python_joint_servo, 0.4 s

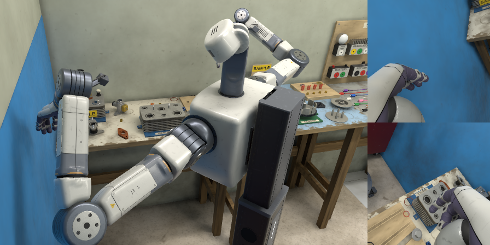R joints 77 99 -52 95 132 -103 -65, 333 -489 299, 0 0 -100, 25 97 0, 53, tips 15 -2 124, 15 89 123, 6 43 75, -10 40 66, -21 39 60. L joints 25 81 26 127 92 -106 32, 366 389 339, 0 0 -100, -100 4 0, 96, tips 15 12 123, 21 -106 124, 4 -106 125, -13 -107 122, -28 -104 102. Torso joints 654. Base. Camera -361 863 879, 48 -71 -52, -82 -58 3
right.servo_j([1.350, 1.732, -0.902, 1.661, 2.305, -1.803, -1.134])
right.gripper.move(0.053)
right.move_thumb(0.015, -0.002, 0.124)
right.move_index(0.015, 0.089, 0.123)
right.move_middle(0.006, 0.043, 0.075)
right.move_ring(-0.010, 0.040, 0.066)
right.move_little(-0.021, 0.039, 0.060)
left.servo_j([0.437, 1.407, 0.461, 2.209, 1.613, -1.849, 0.562])
left.gripper.move(0.096)
left.move_thumb(0.015, 0.012, 0.123)
left.move_index(0.021, -0.106, 0.124)
left.move_middle(0.004, -0.106, 0.125)
left.move_ring(-0.013, -0.107, 0.122)
left.move_little(-0.028, -0.104, 0.102)
torso.move(0.654)
base.move(0.000, 0.000, 0.000)

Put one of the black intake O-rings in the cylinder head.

right.servo_j([1.308, 1.729, -0.974, 1.634, 2.302, -1.795, -1.310])
right.gripper.move(0.028)
right.move_thumb(0.015, 0.016, 0.107)
right.move_index(0.017, 0.071, 0.108)
right.move_middle(0.006, 0.044, 0.075)
right.move_ring(-0.010, 0.040, 0.067)
